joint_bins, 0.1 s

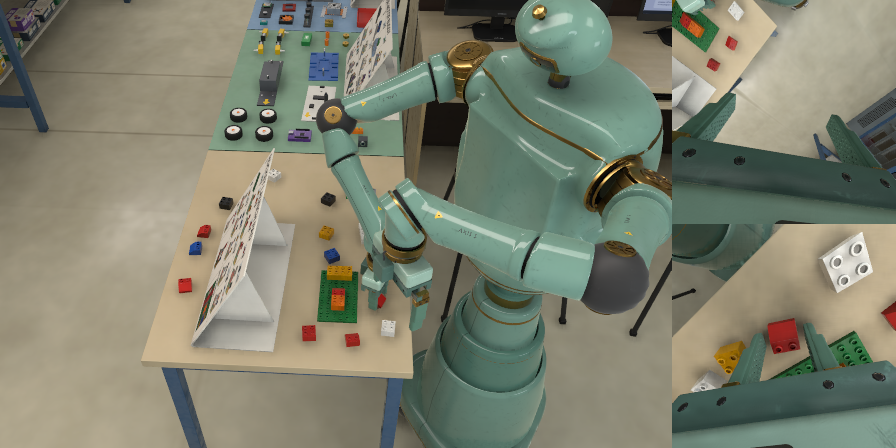R joints 76 23 -125 104 -139 67 -48, 322 -109 19, 0 -1 -100, 81 58 0, 47. L joints 117 34 -106 101 139 -101 95, 451 149 375, 0 0 -100, 0 100 0, 110. Torso joints 424. Base. Camera 851 700 1213, -32 -64 -70, -89 45 0

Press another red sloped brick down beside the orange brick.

128 128 128 128 128 128 128 45 128 128 128 128 128 128 128 255 128 128 128 128
